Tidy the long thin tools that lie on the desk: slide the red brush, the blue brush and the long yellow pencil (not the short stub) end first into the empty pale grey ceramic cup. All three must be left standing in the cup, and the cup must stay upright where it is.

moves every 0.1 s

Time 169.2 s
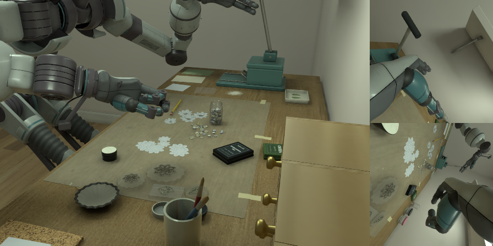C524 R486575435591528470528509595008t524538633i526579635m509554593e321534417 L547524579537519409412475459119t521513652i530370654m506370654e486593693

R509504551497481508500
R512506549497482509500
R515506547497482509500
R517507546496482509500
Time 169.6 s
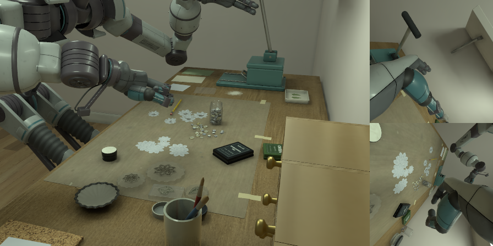C524 R491578456592538493502515599008t524538633i526579635m509554593e335531410 L547524579537519409412475459119t521513652i530370654m506370654e486593693

R518508545496482509500
R518509544496483510500
R518509544495483510500e561505487
R517509545494484510500e565502491
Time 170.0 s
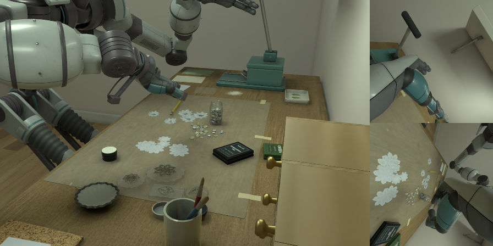C524 R498582476586550512475520595008t524538633i526579635m509554593e358534404 L547524579537519409412475459119t521513652i530370654m506370654e486592693

R516509545493484510500e567498494
R513511547492484510500
R511510547491485509500
R506510550489486508500
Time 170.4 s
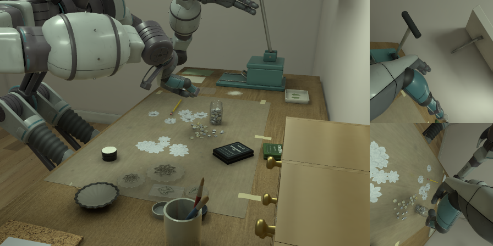C524 R503586495574563524451525584008t524538633i526579635m509554593e385533403 L547524579537519409412475459119t521513652i530370654m506370654e486592693

R501510552488486508500
R495510554487487508500e567489513
R491510554487488508500e567485518
R488510554487490509500e568485523
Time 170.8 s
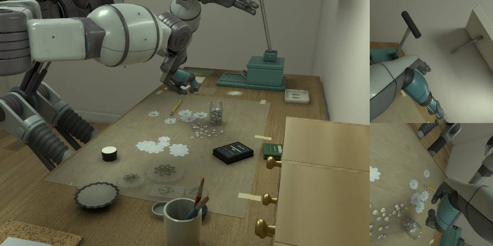C524 R501591517561575525433532567008t524538633i526579635m509554593e413530408 L548524579537519409412475459119t521513652i530370654m506370654e485592693

R485511554488490509500e570486530
R484512554488490509500
R483512553488490509500
R484513552488490509500
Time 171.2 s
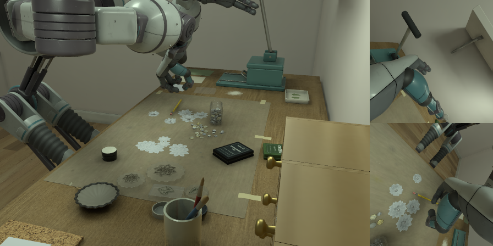C524 R494597539548586518421533551008t524538633i526579635m509554593e442524422 L548524579537519409412475459119t521513652i530370654m506370654e485592693

R485516550489489510500e566492553
R489516543490489510500
R494514535492491509500
R496511524495493507500
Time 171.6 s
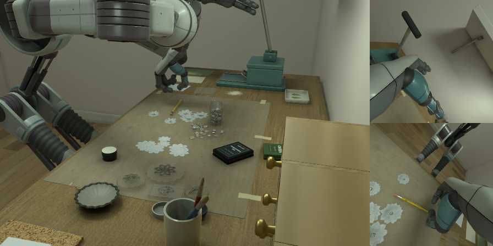C524 R489603557533594510410528534008t524538633i526579635m509554593e466522443 L548524579537519409412475459119t521513652i530370654m506370654e486592693

R497509516497495505500
R499505508499497503500
hold
hold
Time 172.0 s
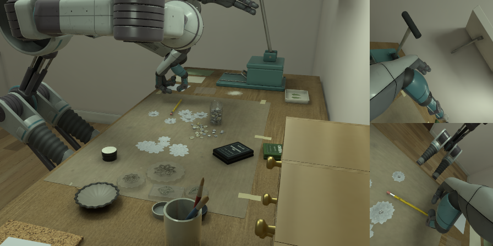C524 R488606561528596509407524528008t524538633i526579635m509554593e471524449 L547524579537519409412475459119t521513652i530370654m506370654e486592693

hold
R500500500
hold
R502500499499501503500
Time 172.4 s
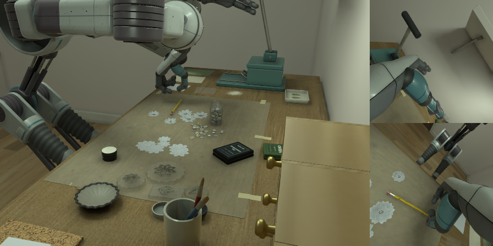C524 R488606561528596509407524529008t524538633i526579635m509554593e471524449 L547524579537519409412475459119t521513652i530370654m506370654e486593693

R504502498498501508500
R507505496497501511500
R509509494496502513500
R509513493495502513500
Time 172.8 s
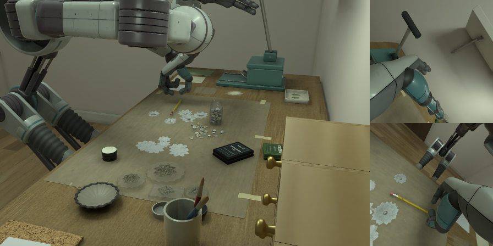C524 R491608559512599504405510530008t524538633i526579635m509554593e474527452 L547524579537519409412475459119t521513652i530370654m506370654e486592693

R508517494495502513500
R506517497496501510500
R502514499
R500510499
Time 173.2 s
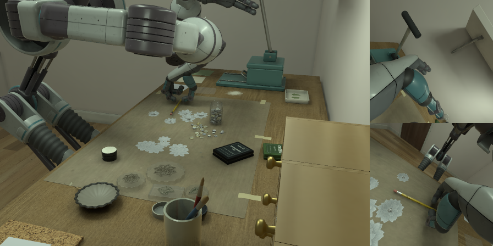C524 R492614558500600500405500531008t524538633i526579635m509554593e477533456 L548524579537519409412475459119t521513652i530370654m506370654e486592693

R499506499500500500500
R500504500
hold
hold
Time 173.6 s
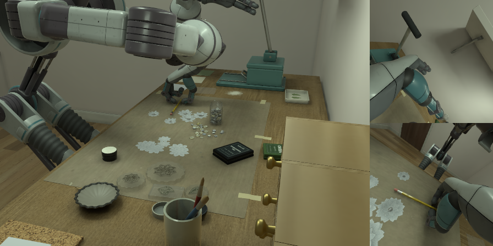C524 R492616557500600500405500531008t524538633i526579635m509554593e477534456 L547524579537519409412475459119t521513652i530370654m506370654e486592693

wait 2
R500501500
R500503500
R500505500
R500500500
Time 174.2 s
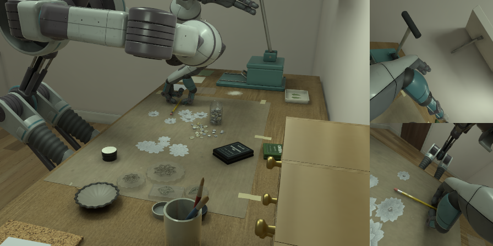C524 R492617558500600500405500531008t524538633i527578635m509554593e477535457 L547524579537519409412475459119t521513652i530370654m506370654e486593693

hold
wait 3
Ri499500500
Rt500501500
Rt500505500i500496500
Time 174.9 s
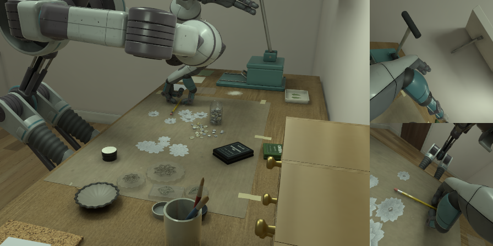C524 R492617557500600500405500531008t524538633i526578635m509554593e477535456 L547524579537519409412475459119t521513652i530370654m506370654e486593693

Ri501495500
hold
Rt500503500i501495500
Ri500495500
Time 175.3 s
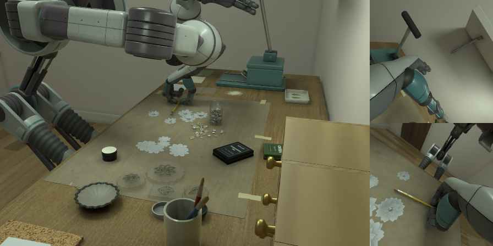C524 R492617557500600500405500531000t524543633i527573635m509554593e477535456 L547524579537519409412475459119t521513652i530370654m506370654e486593693

Rt500503500i500495500
Rt500503500i500495500
Rt500504500i501495500
Rt500504500
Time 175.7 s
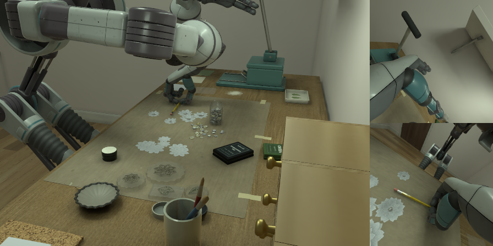C524 R492617557500600500405500531000t524546634i528567636m509554593e477535456 L547524579537519409412475459119t521513652i530370654m506370654e486593693

R500501500t500500499i500499499
Rt500502498i500498498m500500498
Ri500497498m500499496
Rt501503499
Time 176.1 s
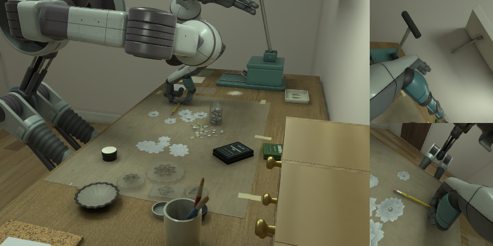C524 R492617557500600500405500531000t524546633i528567635m509554590e477535456 L547524579537519409412475459119t521513652i530370654m506370654e486593693

R500501500m500500496
Rm500500496
Rm500500496
Rm500500496
